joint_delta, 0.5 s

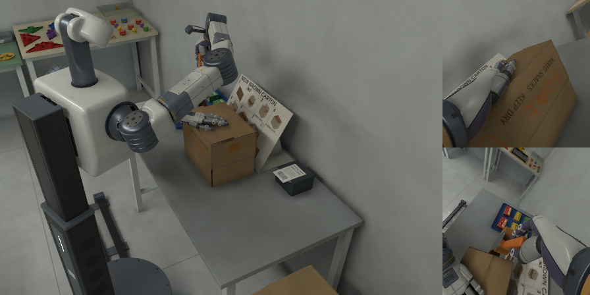R joints 107 8 -98 57 -59 65 166, 623 70 412, -14 -4 -99, 45 89 -10, 17, tips 13 29 124, 23 59 126, 7 61 127, -10 43 56, -22 42 51. L joints 28 23 -49 109 37 -44 3, 502 -67 166, 23 -39 -89, -53 71 -45, 31, tips 55 -104 74, 26 -147 90, 4 -154 102, -18 -145 97, -40 -123 85. Torso joints 743. Base. Camera -506 -1063 1154, 60 54 -59, 67 -74 0

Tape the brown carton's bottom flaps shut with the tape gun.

R513441481413512607486486t510541480i495472486m497475486r500499500l501499501 L506493493483505474506497t502501501i501503506m500505505r501512512l499503503 B500500500
